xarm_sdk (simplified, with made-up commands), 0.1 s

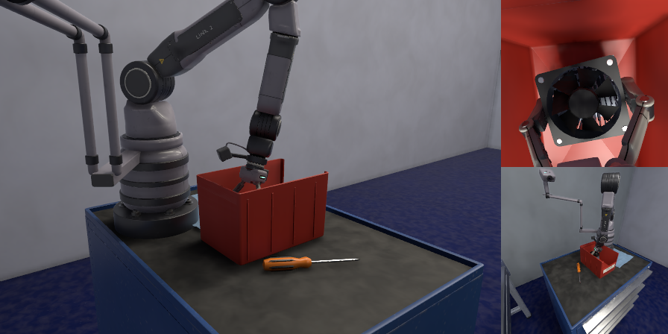R 217 -118 67, -24 -26 -93, -74 67 1, 72. Camera 256 -968 404, -2 97 -26, 100 2 -1
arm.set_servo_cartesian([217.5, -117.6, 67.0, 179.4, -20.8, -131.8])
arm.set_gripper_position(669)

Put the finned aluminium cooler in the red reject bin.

arm.set_servo_cartesian([217.8, -118.2, 51.3, 179.8, -21.2, -131.9])
arm.set_gripper_position(581)
